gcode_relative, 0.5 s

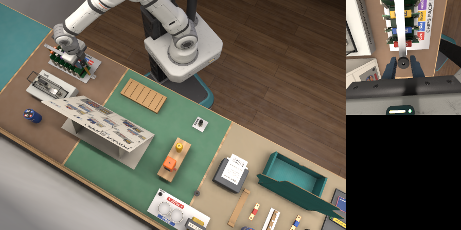R -125 -472 946, 1 -1 -100, -46 89 -1, 31. Base. Camera 647 -480 2080, -25 18 -95, 58 82 0

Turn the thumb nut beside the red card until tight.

G91 G1 X0.0 Y0.3 Z0.3 A0.2 B0.6 C64.2 S30.8
